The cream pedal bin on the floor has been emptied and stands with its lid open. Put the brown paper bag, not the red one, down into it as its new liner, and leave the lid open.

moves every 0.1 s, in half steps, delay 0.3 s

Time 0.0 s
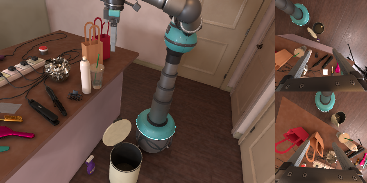C537 R461579524500600500505500400080e503529575 L484576420501600500505500400080e549530413

hold
R503500501 L499500503
R508500503 L496500511502498499500
R522500510 L487500530504494500500
R538500518 L476502554507490501500
R555500526 L465500581511486500500
R568500531 L458500599514482498500
R576500534 L453502608514480498500e452478541
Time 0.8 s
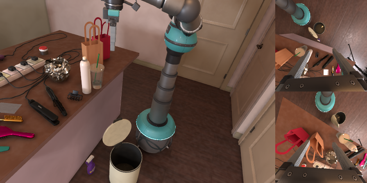C537 R465580525500600500505500400080e505529580 L481576424500600503508503400080e546529414

R579500535 L454502610515478500500e453480542
R579500535 L453500608515478500500e454486544
R578500534 L453500608515480500500
R570500530e530492544 L452500609515480500500
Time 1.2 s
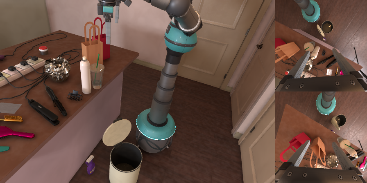C537 R480580532500600500505500400080e510527594 L472576446501599512522512403080e535525423

R557500525 L452500609515480500500
R540500517 L452500609516480502500
R519500509 L452502609516478502500e458502558
R506500504 L451502607515478500500e460502563
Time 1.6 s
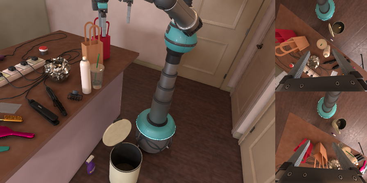C537 R497580539500600499505499400080e516526604 L462576470499597523538522410080e524524434

R503500501 L451500607515480500500e460508568
L452498609515480500500e463512571
L453500608515480500500e465516574
L456500598515480500500e470518572
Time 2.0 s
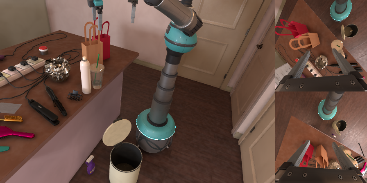C537 R501579541501600499505499400080e517526606 L451577494494594533551531420080e515525448

L462500582513484501500
L473500558509490500500
L485500531504494500500
L494500511
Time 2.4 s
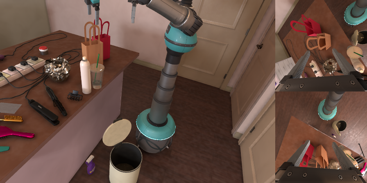C537 R501580541501600499505499400080e517526605 L441577516489590542563539433080e508529465

hold
hold
L498506501
L497512503
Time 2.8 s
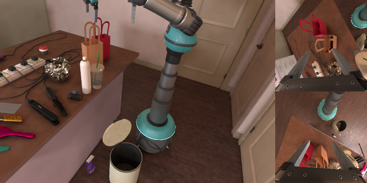C537 R501580541501600500505499400080e517526605 L438577522487589544565541436080e507531469

L495526509
L495536513
L495542518
L494542520
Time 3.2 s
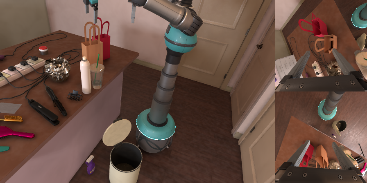C537 R501580541501600499505499400080e517526605 L437579523487589544565541436080e506532469

L494542520
L495536518
L497532512
L500526509
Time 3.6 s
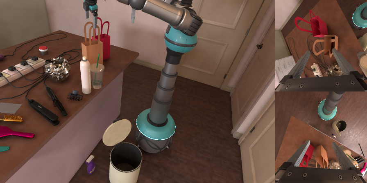C537 R501580541501600499505499400080e517526605 L436589527487589544565541436080e504537472

L502520504
L503512501
hold
hold
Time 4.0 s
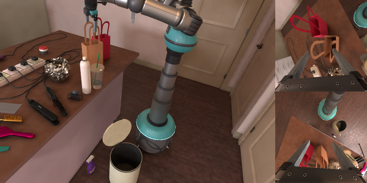C537 R501580541501600499505499400080e517526605 L436595529487589544565541436080e503540472

L500500500500500500460
L500500500500500500460
L500500500500500500460
L500500500500500500460
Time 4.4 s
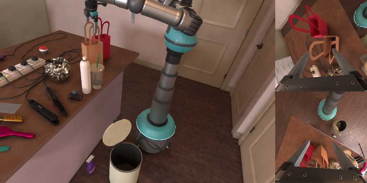C537 R501580541501600499505499400080e517526605 L436595529487589544565541436075e503540472

L500500500500500500460
L500500500500500500460
L500500500500500500460
hold
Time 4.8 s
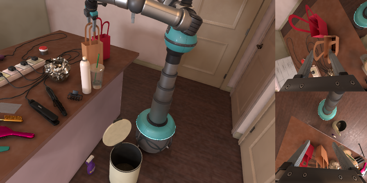C537 R501580541501600499505499400080e517526605 L436595529487589544565541436040e503540472

hold
hold
hold
hold
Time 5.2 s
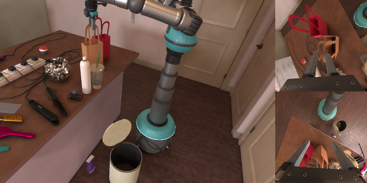C537 R501580541501600499505499400080e517526605 L436595529487589544565541436013e503540472

hold
hold
hold
hold
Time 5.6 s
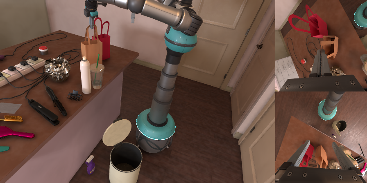C537 R501580541501600499505499400080e517526605 L436595529487589544565541436002e503540472

L500492500
L500482500
L504462498500502500500
L508446494500504500500
L519450488498510501500
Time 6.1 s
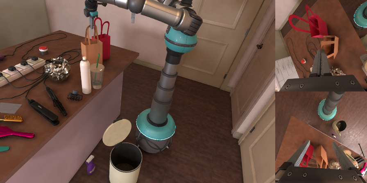C537 R501580541501600499505499400080e517526605 L436594529487589544565541436002e504540472

L531466480496518502500
L547484468493526503500
L560494458490534502500
R500500500501500502500 L576500449490544502500e523478433
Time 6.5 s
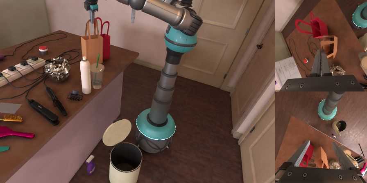C537 R501580541501600499505499400080e517526605 L439584528489589544561541432002e505534469

L585502441488550503500e530478428
L591502434488554503500e531484427
L592502431486556504500e534488433
L590502426486556504500e535490436
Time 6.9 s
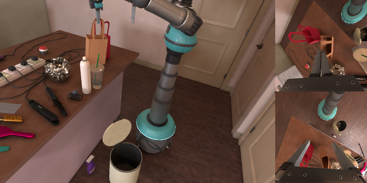C537 R501580541500600500505500400080e517526605 L453583518498592540538537415002e511529454

L586502423486556502500
L581502421486556502500
L577508416486556504500
L571526412486556504500
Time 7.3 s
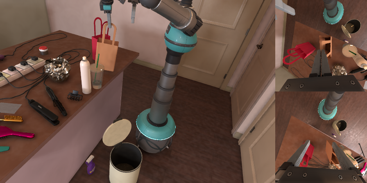C537 R501580541500600500505500400080e517526606 L473583503509595529499529404002e519527439

L565546410484554503500e542518447
L555568411486552502500e541526449
L547582414488548503500
L544592415488546503500
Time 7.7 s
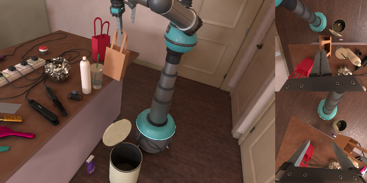C537 R501580541500600500505500400080e517526606 L490588484515598514458519411002e528530426

L540594417488544503500
L536594419488544503500
L534594418489544505500
L532596418489544505500
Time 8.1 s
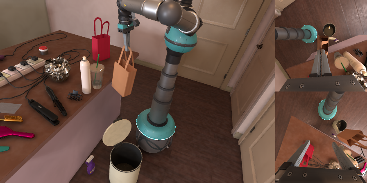C537 R501580541500600500505500400080e517526605 L501606465515599499428510431002e537540415

L531596421491542504500
L527592427491538504500
Re499500498 L523582438491532504500e545542483
L518558451493524503500
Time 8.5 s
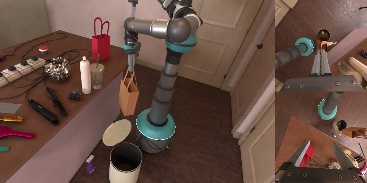C537 R501580541500600500505500400080e517526605 L508627447510599487409504458002e549552407

L511532465495518502500
L505514481496510502500
L501504493498504501500
hold
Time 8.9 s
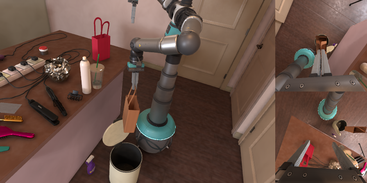C537 R501580541500600500505500400080e517526605 L513643435505598480402500479002e557558405

hold
hold
L500498500
hold
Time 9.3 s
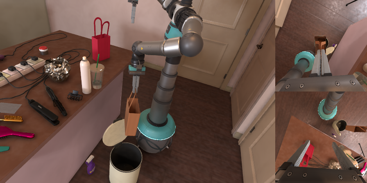C537 R501580541500600500505500400080e517526605 L514644433504598479402500482002e558558405

L500500500
hold
hold
hold
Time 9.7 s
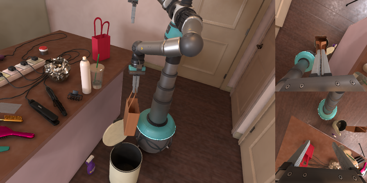C537 R501580541500600500505500400080e517526605 L514644433504598479402500482002e558558405

hold
hold
hold
hold
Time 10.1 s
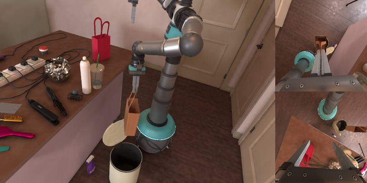C537 R501580541500600500505500400080e517526605 L514644433504598479402500482002e558558405

hold
R500504500 L500504500
R500510500e500508500 L500510500e500510500
R500520500e502520499 L500520500e502522499
R500528500e502528499 L500528500e502530499
R500534500e500536500 L500534500e502536499
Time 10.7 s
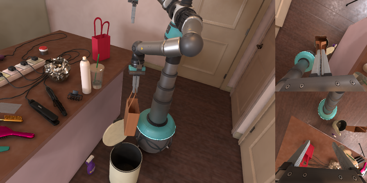C537 R501580541500600500505500400080e517527605 L514644433504598479402500482002e558559405

R500542500e498542501 L500542500e500540500
R500550500e498546501 L500550500e498542501
R500550500e498546501 L500550500e498544501
R500544500e500542500 L500544500e500542500
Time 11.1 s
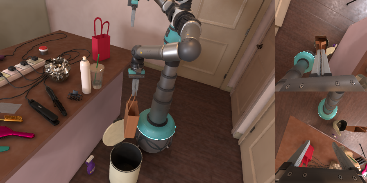C537 R501587541500600500505500400080e517535606 L514651433504598479402500482002e558567405

R500542500e500542500 L500542500e500542500
R500542500e500542500 L500542500e500542500
R500542500e500542500 L500542500e500542500
R500540500e500540500 L500538500e502540499
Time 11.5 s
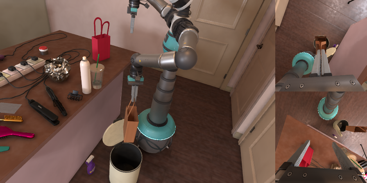C537 R501599541500600500505500400080e517545606 L514663433504598479402500482002e557576405

R500538500e500538500 L500536500e502540499
R500540500e500538500 L500540500e500538500
R500540500e500540500 L500540500e500538500
R500538500e500540500 L500538500e502540499
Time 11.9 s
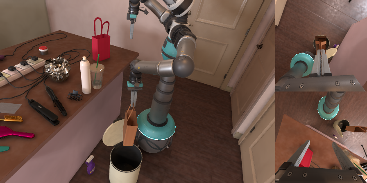C537 R501607541500600500505500400080e517554606 L514671433504598479402500482002e557585405

R500536500e500538500 L500536500e502540499
R500536500e500536500 L500536500e500538500
R500536500e500536500 L500538500e500536500
R500536500e500536500 L500538500e500536500
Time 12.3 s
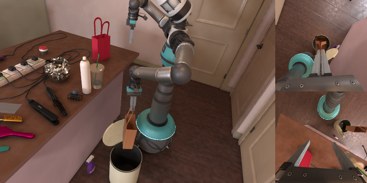C537 R501616541500600500505500400080e517562606 L514680433504598479402500482002e557594405

R500536500e500536500 L500536500e500536500
R500536500e500536500 L500534500e500536500
R500538500e500538500 L500536500e500536500
R500538500e500538500 L500538500e500538500
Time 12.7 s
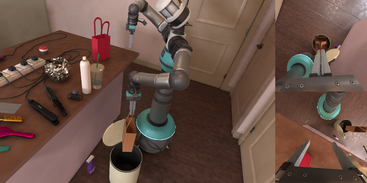C537 R501624541500600500505500400080e517570606 L514688433504598479402500482002e557602405

R500538500e500538500 L500538500e500538500
R500536500e500538500 L500536500e500538500
R500536500e500538500 L500536500e500538500
R500538500e500538500 L500538500e500538500
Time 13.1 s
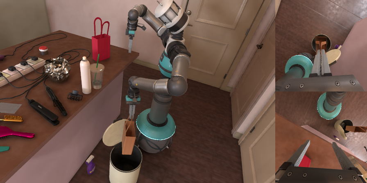C537 R501632541500600500505500400080e517579606 L514696433504598479402500482002e557610405

R500538500e500538500 L500538500e500538500
R500538500e500538500 L500538500e500538500
R500532500e502536499 L500534500e502538499
R500526500e504532498 L500526500e505536498
